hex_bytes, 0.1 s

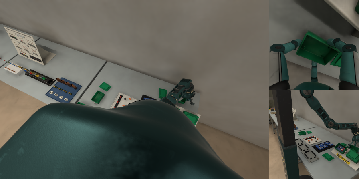R 427 784 286, 0 100 0, -93 0 38, 82, tips 0 -49 152, 43 25 152, -43 25 152. Base. Camera 834, 0 90 43, 100 0 0

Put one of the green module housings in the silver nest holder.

8017FE7238008008008B7800800800800800800800800800800800800
